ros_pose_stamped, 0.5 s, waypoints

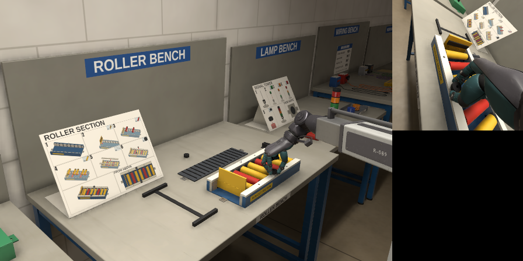R 642 -145 72, 0 0 -100, 66 75 0, 20, tips 15 29 122, 23 62 123, 6 64 123, -8 30 70, -17 31 63. Base. Camera -13 941 704, 66 -66 -35, -70 -71 1
pose: {position: {x: 0.6418, y: -0.1447, z: 0.0718}, orientation: {x: 0.354, y: 0.935, z: -0.003, w: 0.000}}
gripper: {position: 0.0196}
thumb: {thumb_x: 0.0148, thumb_y: 0.0286, thumb_z: 0.1221}
index: {index_x: 0.0235, index_y: 0.0622, index_z: 0.1228}
middle: {middle_x: 0.0060, middle_y: 0.0641, middle_z: 0.1227}
ring: {ring_x: -0.0079, ring_y: 0.0302, ring_z: 0.0704}
little: {little_x: -0.0170, little_y: 0.0306, little_z: 0.0628}
base: {forward: 0.0000, left: 0.0000, turn_left: 0.000}

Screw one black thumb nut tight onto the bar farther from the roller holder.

pose: {position: {x: 0.6423, y: -0.1441, z: 0.0721}, orientation: {x: 0.601, y: 0.799, z: -0.003, w: 0.004}}
gripper: {position: 0.0038}
thumb: {thumb_x: 0.0169, thumb_y: 0.0436, thumb_z: 0.1175}
index: {index_x: 0.0225, index_y: 0.0555, index_z: 0.1210}
middle: {middle_x: 0.0061, middle_y: 0.0566, middle_z: 0.1198}
ring: {ring_x: -0.0083, ring_y: 0.0293, ring_z: 0.0666}
little: {little_x: -0.0160, little_y: 0.0310, little_z: 0.0610}
base: {forward: -0.0001, left: 0.0001, turn_left: 0.000}
